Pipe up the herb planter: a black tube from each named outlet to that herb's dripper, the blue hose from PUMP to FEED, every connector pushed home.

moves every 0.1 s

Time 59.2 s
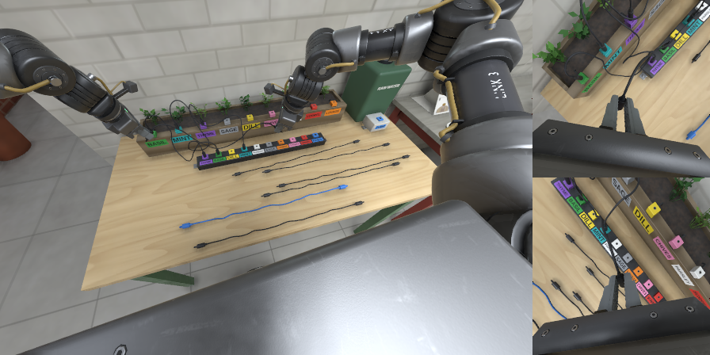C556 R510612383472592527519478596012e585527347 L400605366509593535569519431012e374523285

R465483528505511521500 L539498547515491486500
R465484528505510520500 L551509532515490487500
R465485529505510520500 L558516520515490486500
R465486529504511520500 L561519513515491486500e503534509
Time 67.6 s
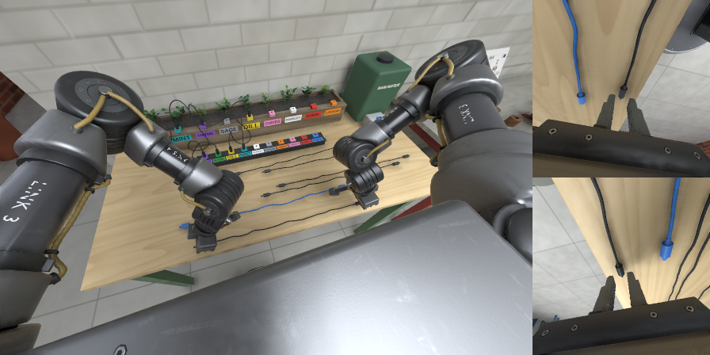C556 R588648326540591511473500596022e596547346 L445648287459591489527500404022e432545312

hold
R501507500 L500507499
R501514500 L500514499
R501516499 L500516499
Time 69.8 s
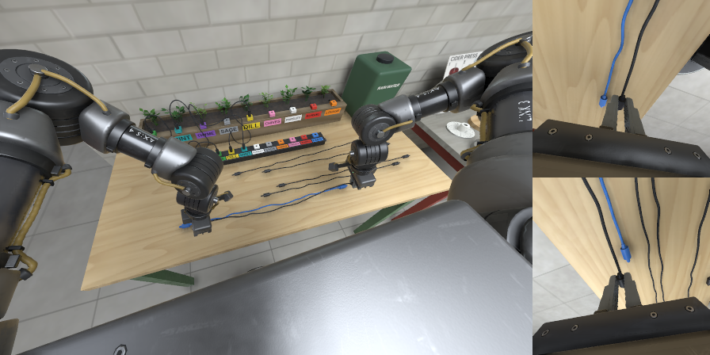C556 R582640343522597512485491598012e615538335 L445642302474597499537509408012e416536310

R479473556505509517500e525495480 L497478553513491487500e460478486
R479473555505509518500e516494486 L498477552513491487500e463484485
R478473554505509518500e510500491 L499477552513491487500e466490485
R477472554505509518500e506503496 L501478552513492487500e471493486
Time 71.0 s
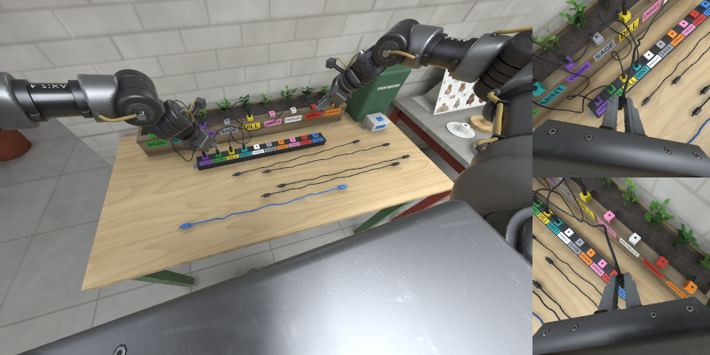C556 R549606410456583535537481591012e614538335 L452613369519582553578520441012e391532299

R443505509505510518500 L516479550513491486500
R441516491505509518500 L515480550514491486500
R444522481505509518500e498530502 L513484550513491487500
R446524477505508518500 L510488550513491487500e514521509
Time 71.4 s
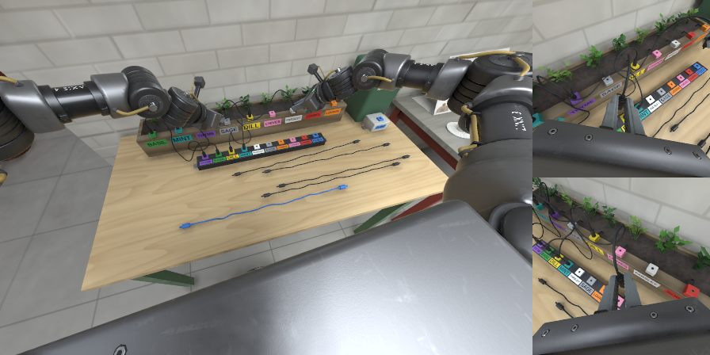C556 R525610410443567547553486584012e611548338 L457604391526567570589513455012e395539302

R446528476504508518500 L502497551513492487500
R451533478504508517500 L494509549513492488500
R464544481504508516500 L490525540512493489500
R479550484503507514500 L490535529510494490500
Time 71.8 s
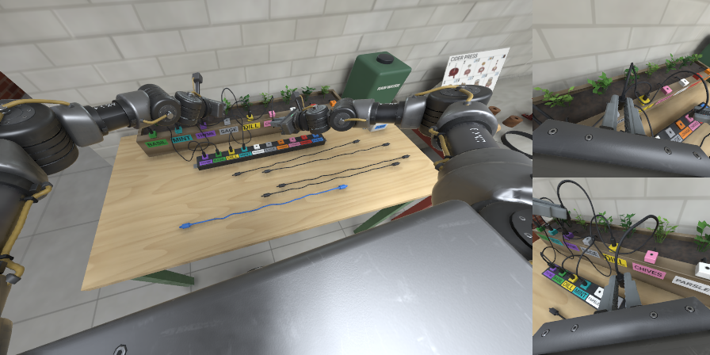C556 R506624402435548558565496576012e606566339 L455607411526548584595504468012e400554305

R492543488502504509500 L496533515506496494500
R498530492 L501525504
R500516495 L503514499
R500508497 L502507498
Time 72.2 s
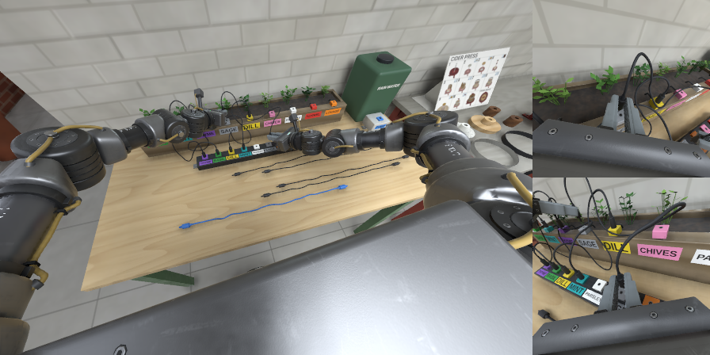C556 R503636399433542561568500574012e603578337 L454617415526542587596500472012e404565305

hold
hold
hold
hold
hold
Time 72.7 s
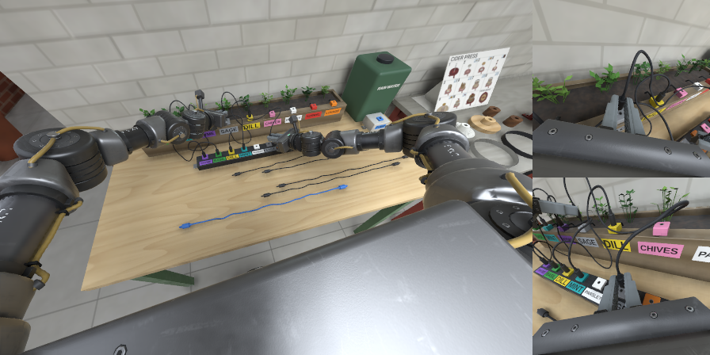C556 R503638399433542561568500574012e603578337 L454618415526542587596500471012e404565305

hold
R497502497500501501500 L503502499
R495505495501501501500 L505504498
R496507496 L504506498501500499500
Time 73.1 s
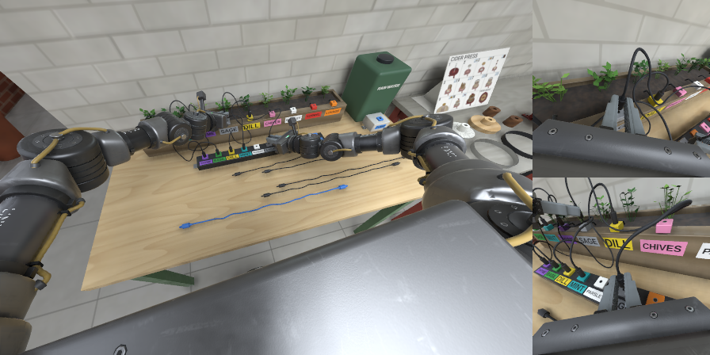C556 R502639397433541562568500573012e602580337 L455619415526542587596500471012e405566305

R498507499 L501507499
R499509500499500499500 L499510500499500500500
R500512500498500498500 L499513501497500501500
R502517500497500498500 L499518501496500501500
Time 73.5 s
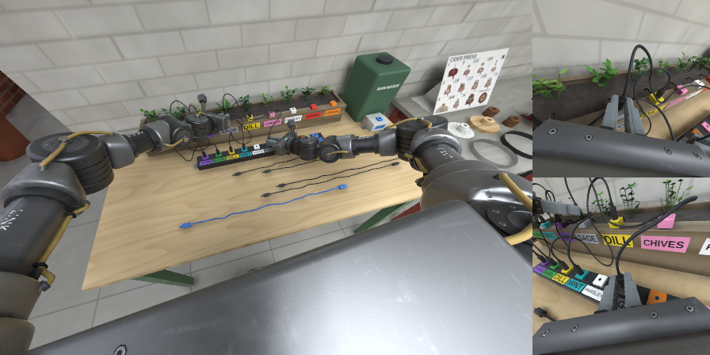C556 R502641399434542562568500573012e601582338 L455622416526542587596500471012e406568306

R502523500496499497500 L499524501495501502500
R502526501496499496500e493502503 L499528502494501502500
R502530501495500495500 L499532502
R502530501 L499532502493500502500
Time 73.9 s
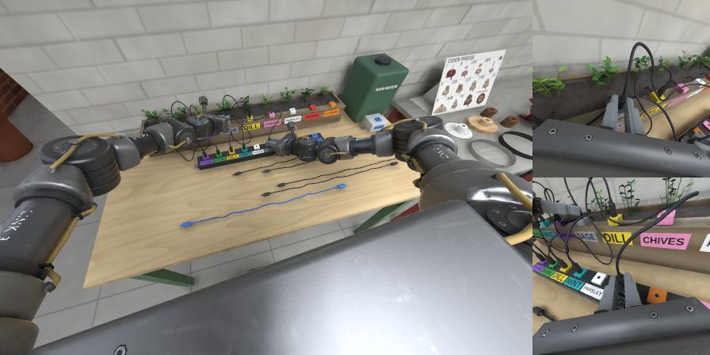C555 R502644401434541562569500573012e599582341 L455624418526542587596500471013e408570309

L499532503
L499530503
R502525501495499495500
R502524501 L499525502
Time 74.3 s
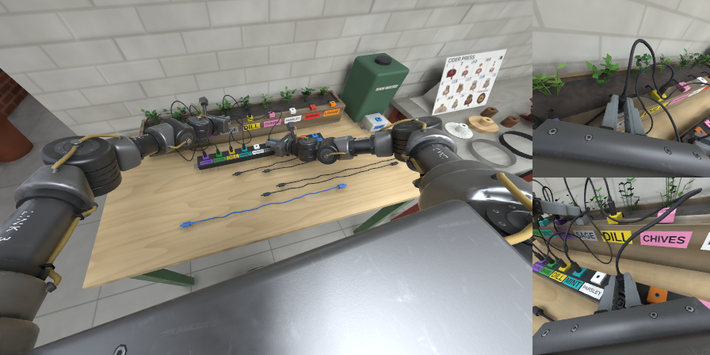C556 R502644400434542562569500573012e599583340 L455624417526542587596500471012e408571308

R501514500497499497500 L499514502497500501500
R500504500500500500500 L500503501500500500500
R500499499500500501500 L500498500500500500500
R499497499500500501500 L501496500501500500500
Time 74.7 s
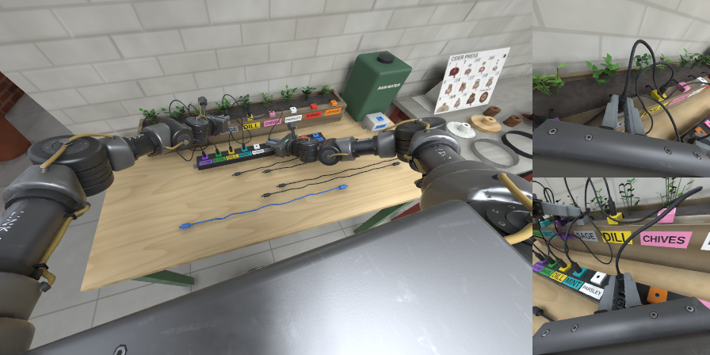C556 R502643397433541562568500573012e601582336 L456624414526542587596500471012e405569304

R500499500500500500500 L501498501500500500500
R500502500499500499500 L500501501
R500503500 L500502501
L500502501500500500500
hold
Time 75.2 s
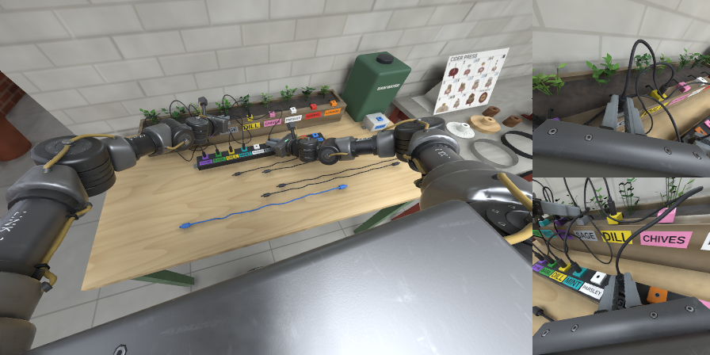C556 R502643398434541562568500573012e600582337 L455624415526542587596500471012e406570305

hold
R500503499500499500510 L500502501500500500510
hold
hold
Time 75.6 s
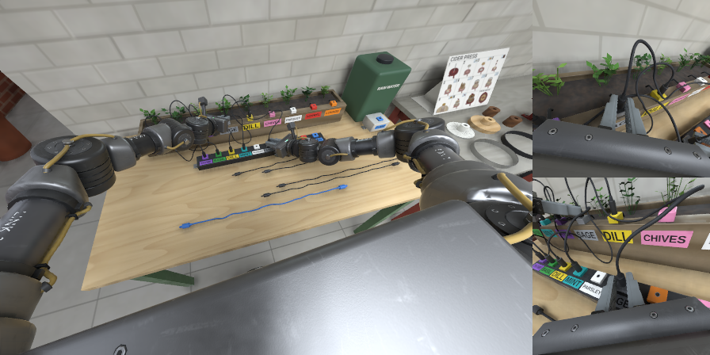C556 R502644398433541562568500573018e600582337 L455624415526542587596500471015e406570305

hold
R501500500 L500500498
R506496495 L496495487498501502500
R512492489499499498500 L492488474495503504500e471474493
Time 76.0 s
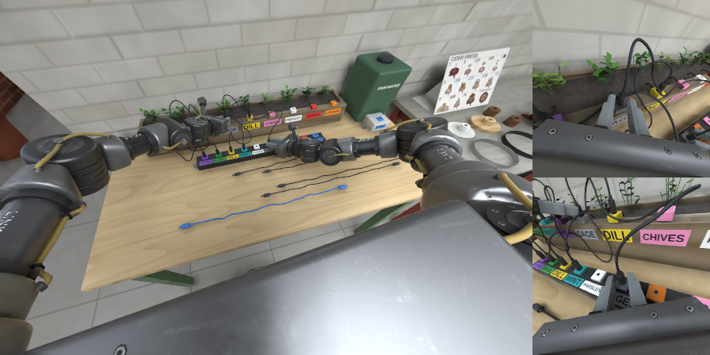C556 R504643396433542562568500573022e601582336 L454623411526544586596501470022e404568304

R517488482497495489500 L487480460490507510500e466456493
R520486478496490480500 L486476450485510515500
R522483476495487475500 L483473445482512518500
R522484475494486473500 L482475444481512518500
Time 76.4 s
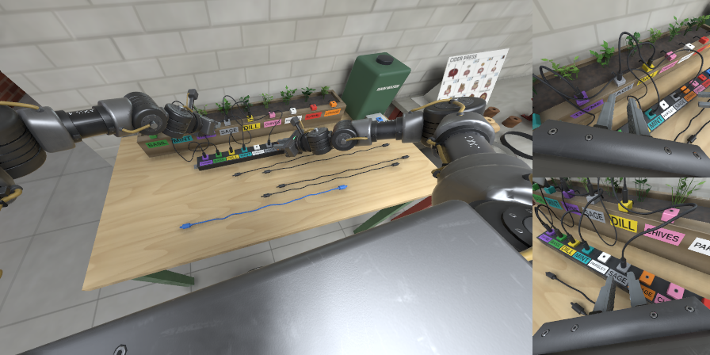C556 R512638387440563550555487583022e609568337 L449614391526566571589513456022e390548301

R520483474493486473500 L480479443481512518500
R519482474493486473500 L478485443480512519500
R517480473493486472500 L474490443480512519500e500453489
R515480473493486472500e469454516 L473494443481512518500e503459490
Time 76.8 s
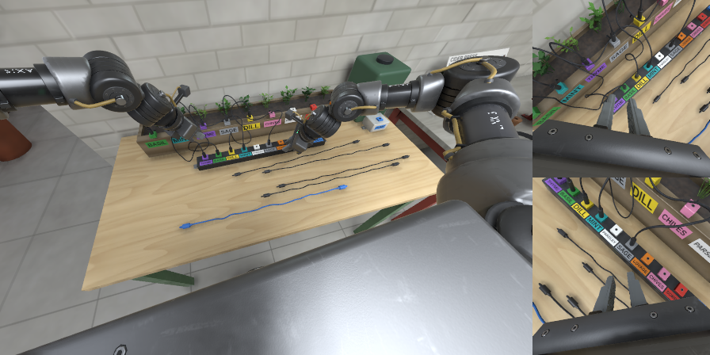C556 R520629376461586532529478593022e605550341 L439607367515587546575520437022e387527296

R513479473494487473500e461455516 L471497442480512518500
R511478473494487473500e456457514 L470498443480511518500
R511478472494486472500e451460512 L470499443481511519500
R511478472494487473500e448460508 L471499443481512519500
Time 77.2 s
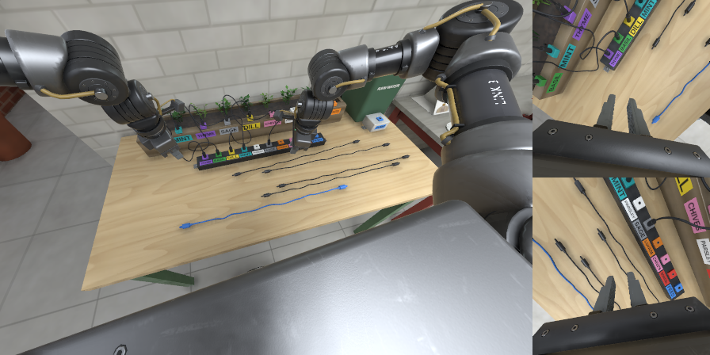C556 R524621366487597521505479598022e589532347 L429606346499597523560519422022e389514292

R511478472494487473500e441452502 L471499442480512519500
R511477472494487472500e436448496 L470499442480512519500
R512477472494487472500e433452490 L470498443481511518500
R511477472494487474500e436460485 L471498444482511518500e518485502
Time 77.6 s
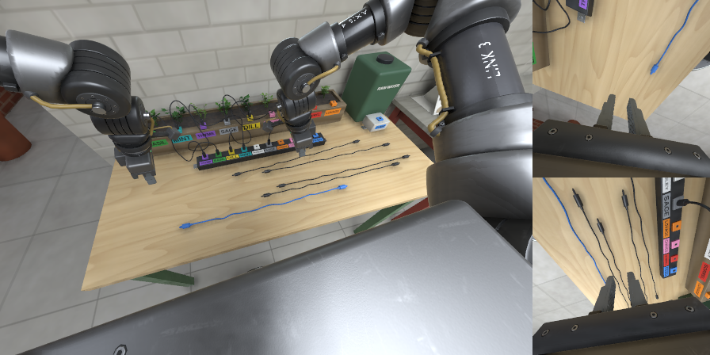C556 R530611352526595514477492597022e564512345 L415606319472596496539508408022e394506291

R509480476495490480500e452468484 L475498451485509514500e518484500
R508485482497495488500e469476485 L481498462490506510500e511488499
R506492490498498494500e484485491 L489498478494503506500
R502497497
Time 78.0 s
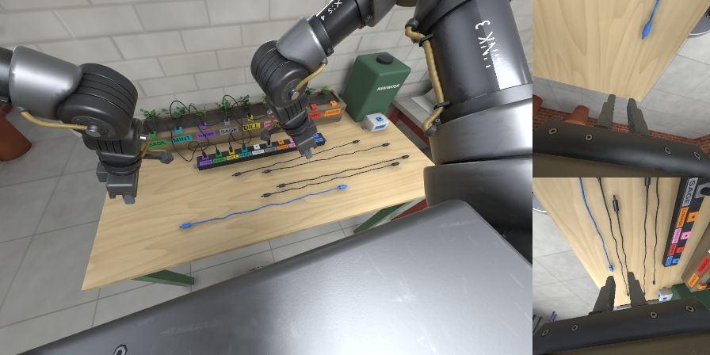C556 R533606346540591513470500595022e550502340 L408605306460591487531500405022e398501291

hold
hold
hold
L500500499
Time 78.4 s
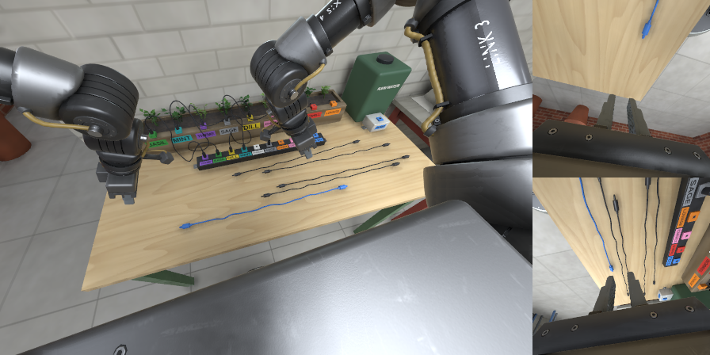C556 R533606346540591513470500595022e550501340 L408605306460590487531500405022e398502291

R500500498 L500500498
R500500498
hold
hold
hold
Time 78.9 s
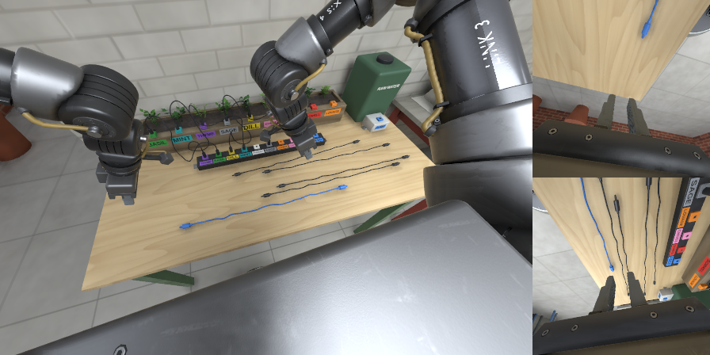C556 R532606346540591513470500595022e550501340 L408605306460590487531500405022e398502291

B500500502
B500500506
B500500514
B500500522
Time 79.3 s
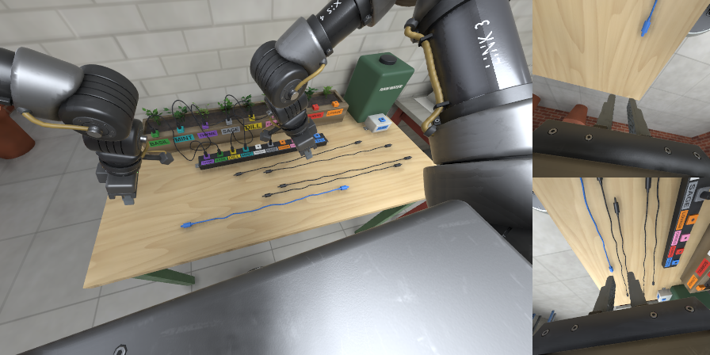C556 R532606346540591513470500595022e549501340 L408605306459590487531500405022e398502291

R498500500 L499501499 B500500530
B500500536
B500500543
B500500549
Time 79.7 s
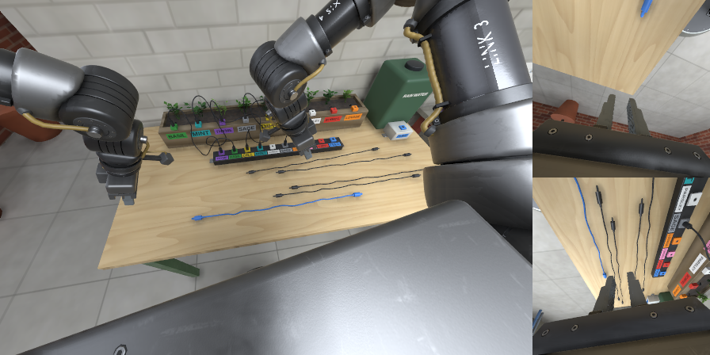C556 R532606346540591513470500595022e547501340 L408606305459590487531500405022e397502289

R499499499500499500500 L499500499 B500500555
B500500560
B500500566
R499500500 B500500571
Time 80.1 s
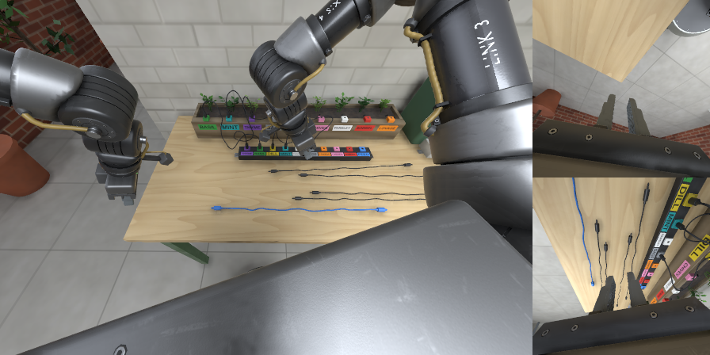C556 R532606346540591513469500595022e546501341 L408606305459590487531500405022e396502288

B499500575
L500500499 B499500577
B500500581
B500500583
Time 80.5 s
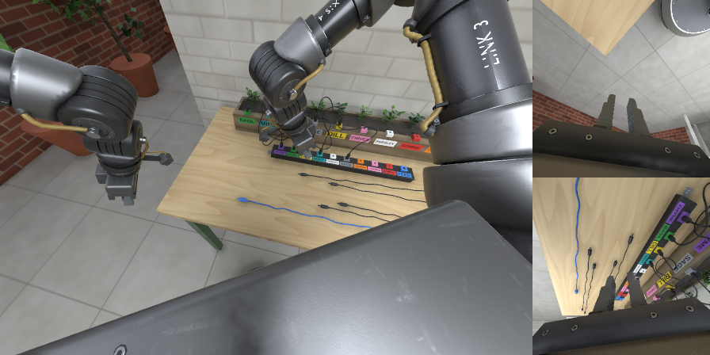C556 R532606346540591513469500595022e549501340 L408606305460590487531500405022e398502291

B500500585
L499500499 B500500584
L500499499 B500500584
B499500583
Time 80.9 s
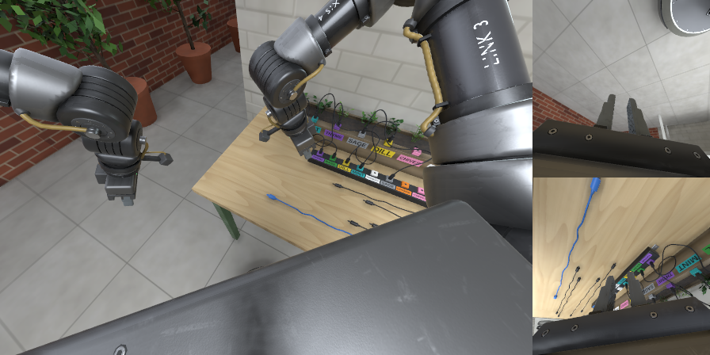C556 R532606346540591513469500595022e549501339 L408606305460591487531500405022e398502290

B499500584
B500500581
B500500578
B500500575
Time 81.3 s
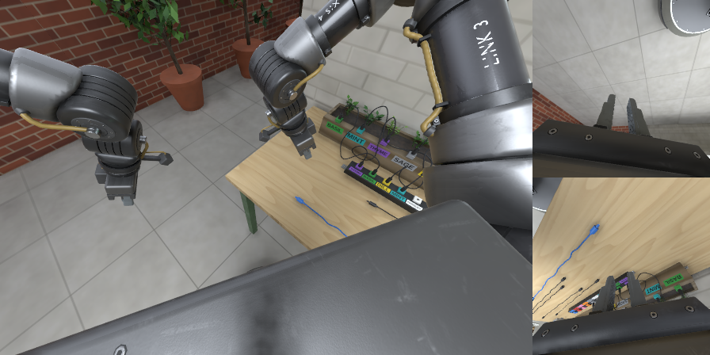C556 R532606346540591513469500595022e546501341 L408606305460591487531500405022e396502288

B500500571
B500500567
B500500562
B500500557
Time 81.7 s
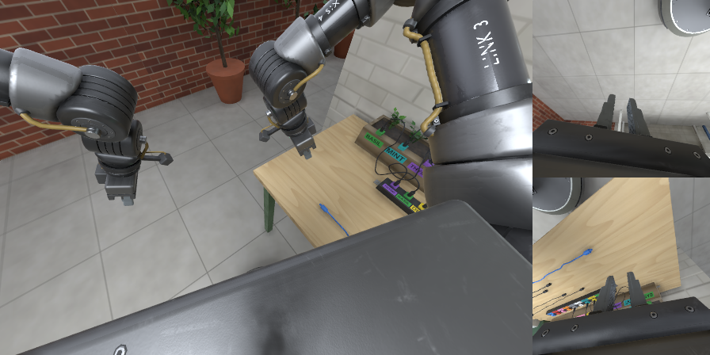C556 R532606346540591513469500595022e549501340 L408606305460591487531500405022e398502291

R501500500 B500500551
B500500545
L501500500 B500500538
B500500531
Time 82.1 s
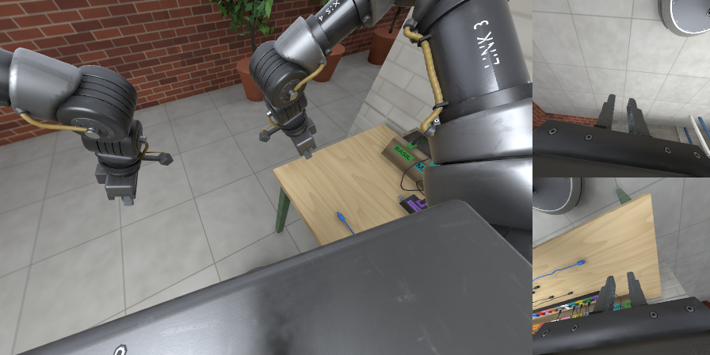C556 R532606346540591513469500595022e548501340 L408606305460591487531500405022e397502289

L501500501 B499500524
R501500500 B499500516
R502500499 L502499500 B500500509
B498500503
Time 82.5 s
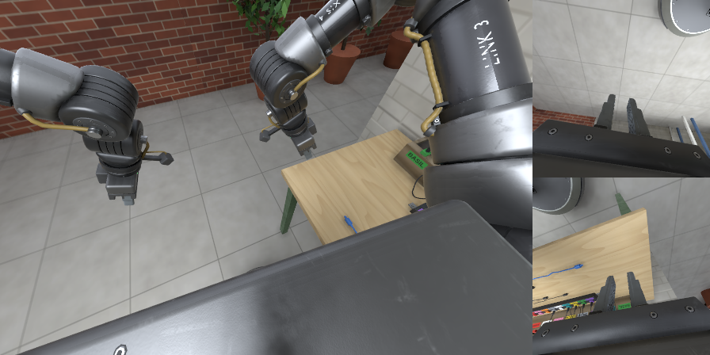C556 R532606346540591513469500595022e550501340 L408606306460591487531500405022e398502291

R501500500500501500500 B491500500
L500500500 B479500499
B467500500
B457500501
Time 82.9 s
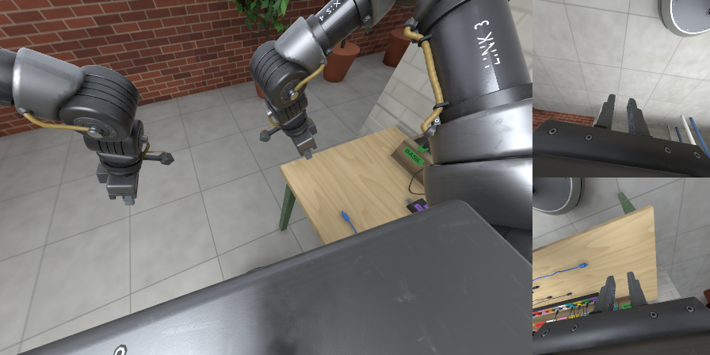C556 R533606345540591512470501595022e550501338 L409606305460590486531499405022e399502289

B448500501
B441500500
B437500500
B435500500
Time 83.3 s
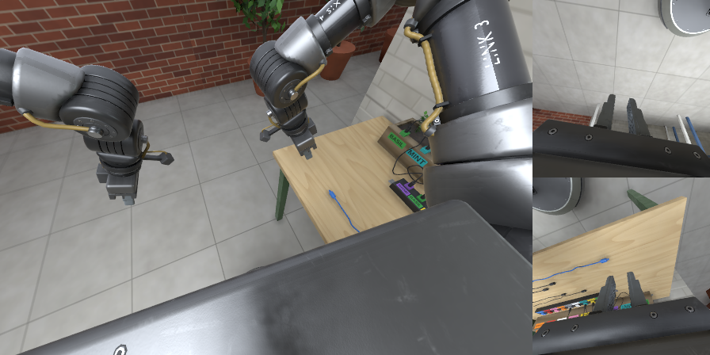C556 R532606345540591513470500595022e551501336 L408606306460590487531500405022e399502287

B434500500
B436500499
B440500499
B446500499
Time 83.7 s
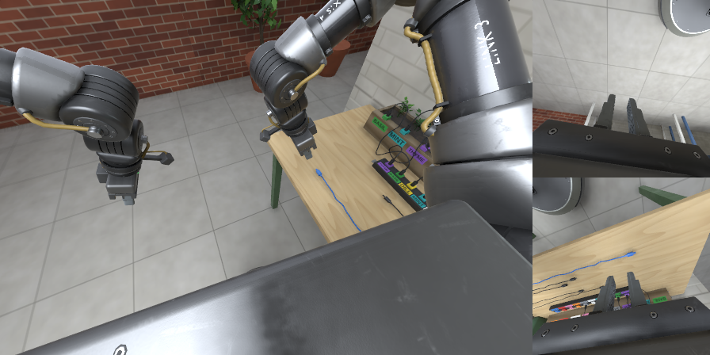C556 R532605346540591513470500595022e549501340 L408606306459590487531500405022e398502291

R500501502 B455500500
B464500500
B475500500
B487500500
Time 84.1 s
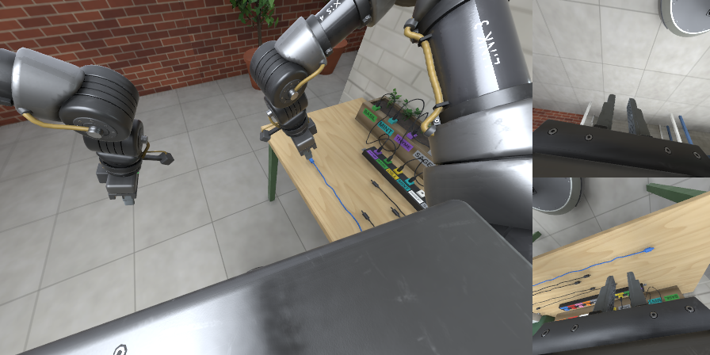C556 R532605346540591513470500595022e549501341 L408605306459590487531500405022e398502292

B496500498
B500500493
B501500485
B500500478
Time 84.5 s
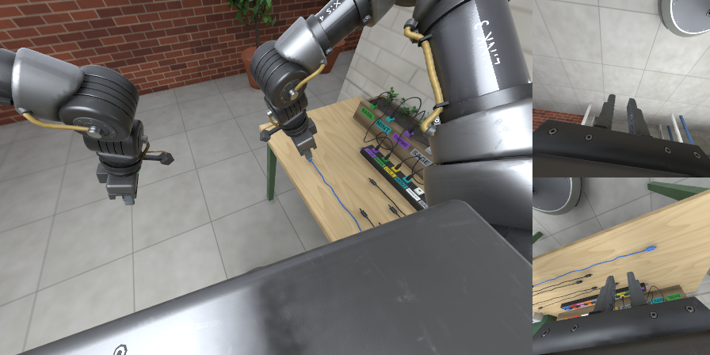C556 R533606346540591513470500595022e550501339 L409606305460591487531500405022e399502290

B500500471
L502499499 B500500465
R501500500 B500500458
B500500453
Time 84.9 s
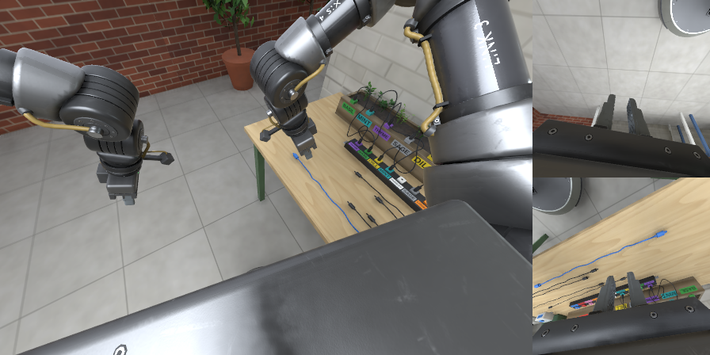C556 R533606346540591513470500595022e550501340 L409606306460591487531500405022e398502291

R501500500 L501500501 B500500447
B500500442
B500500436
B500500432
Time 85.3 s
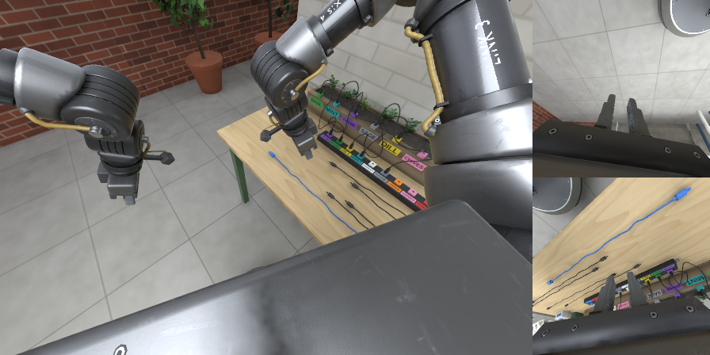C556 R533606346540591513470500595022e550501340 L409606306460590487531500405022e399502291

B500500428
B500500425
L500499500 B500500421
R501500499 B500500419
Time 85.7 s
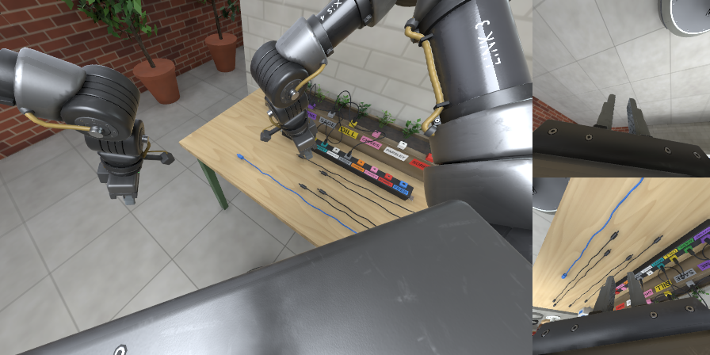C556 R533606346540591513470500595022e550501339 L409606306460590487531500405022e399502291

B500500416
L501500500 B500500416
B500500415
B500500414
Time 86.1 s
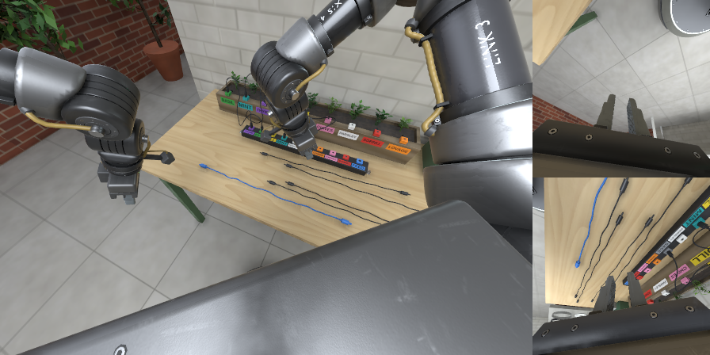C556 R533606345540591513470500595022e550501340 L409606306460590487531500405022e399502291

B500500415
B500500416
B500500419
B500500420
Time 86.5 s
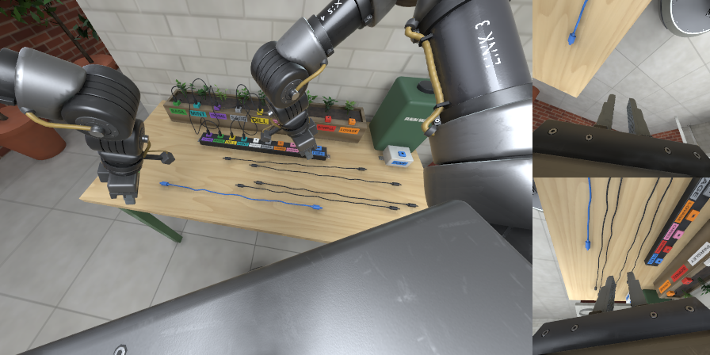C556 R533606345540591513470500595022e550501339 L409606306459590487531500405022e398502291

B500500422
B500500427
B500500431
B500500436
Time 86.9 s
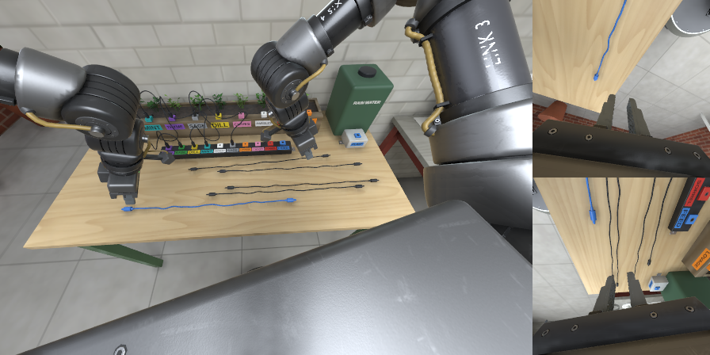C556 R533606345540591513470500595022e553501338 L409606306459590487531500405022e400502294

L499500499 B500500440
B500500445
B500500452
R499499500 B500500457
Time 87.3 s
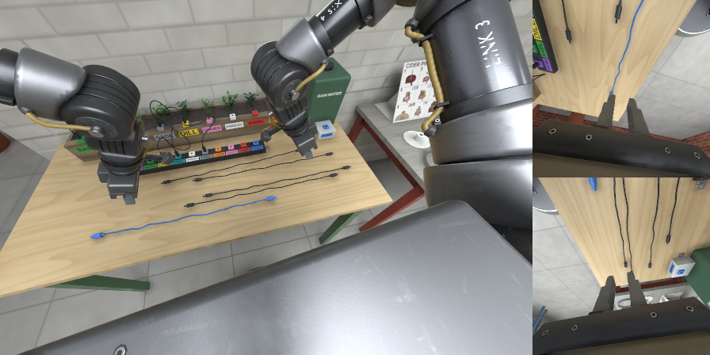C556 R533606345540591513470500595022e552501339 L409606306459590487531500405022e400502293

L499500499 B500500463
B500500470
B500500477
R499500500 B500500484
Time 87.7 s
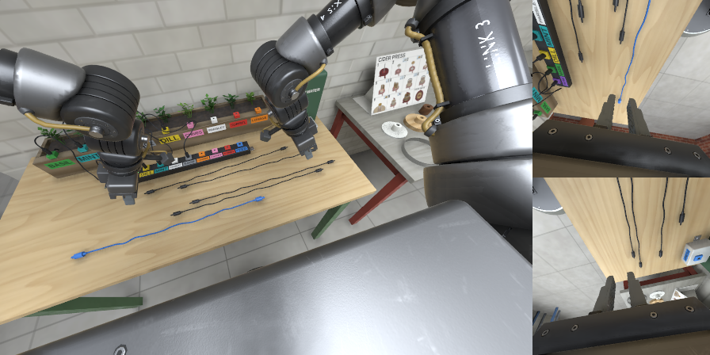C556 R533606346540591513470500595022e550501340 L409606306459590487531500405022e398502291

L499500499 B500500491
hold
hold
hold
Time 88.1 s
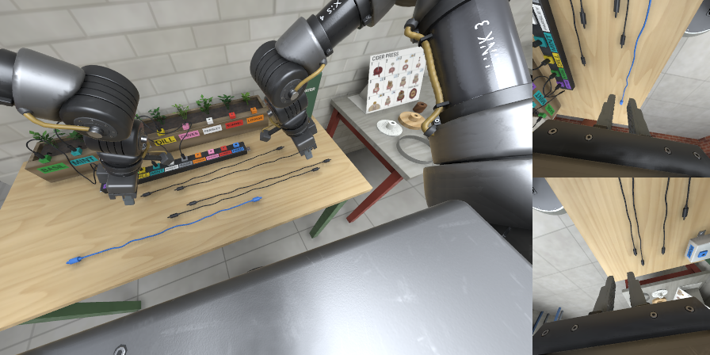C556 R532606346540591513470500595022e550501340 L408606306460590487531500405022e398502291

hold
R500500500
hold
hold
R504506510 L501507508
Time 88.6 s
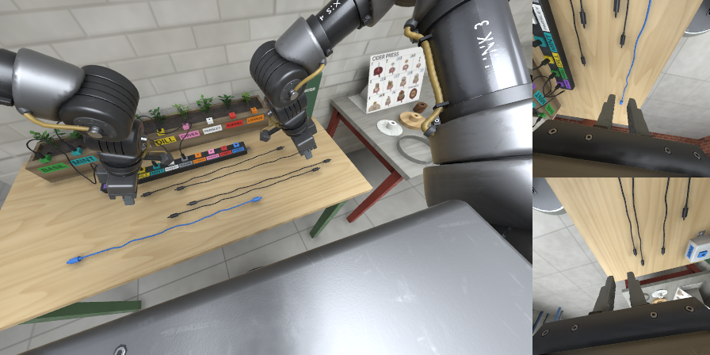C556 R532606346540591513470500595022e549501340 L408606306460590487531500405022e398502291

R508514522500499500500 L502515517
R513522535 L503523527500499500500
R516526544500499500500 L504527533
R517528547500498500500 L505530535500499500500
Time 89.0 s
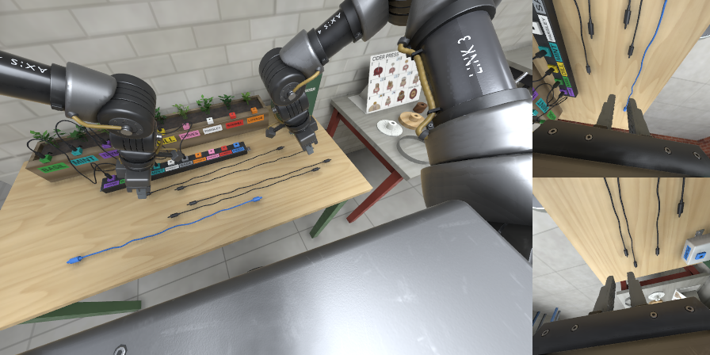C556 R537614359540591513469501595022e553509344 L409614316460590486532500405022e402510297

R517528547 L505530535500499500500
R517528547501498500500e511532512 L504530535501499500500
R516528546e510536512 L504530535501499500500
R516529545501498500500e508539511 L504532533501499500500
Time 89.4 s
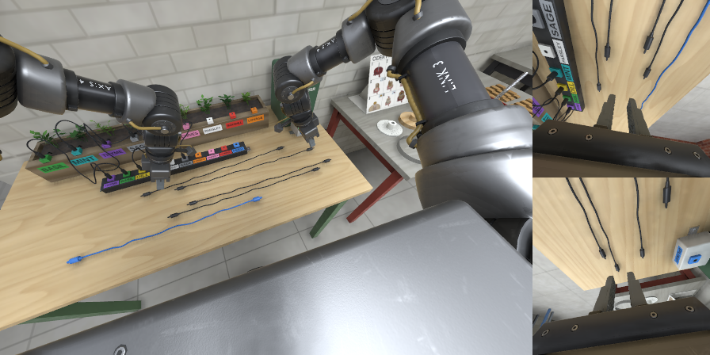C556 R543624376540591513467501594022e557523349 L411625329460590485534500406022e410524306

R516532544501498500500e504539509 L504534531501499500500
R514538537501498500500e501545508 L503537526501499500500
R510542529e500547506 L503538520501499500500e514543508
R505535516e500540503 L501531511
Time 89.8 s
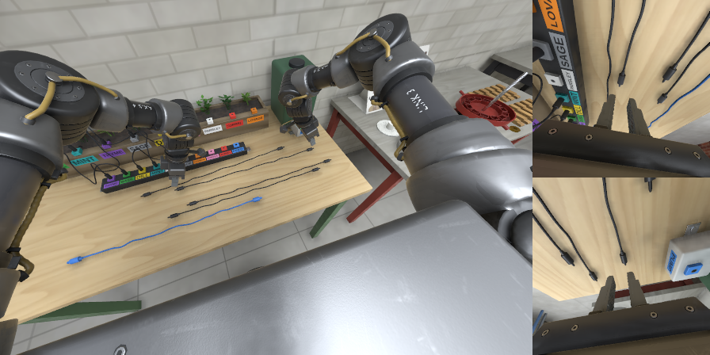C556 R550642394540590514465501594022e558541352 L412643342460590485536500407022e419540310

R500524506 L500521503
R499512501501499501500 L499510500
R499505499 L500504499
L501501500
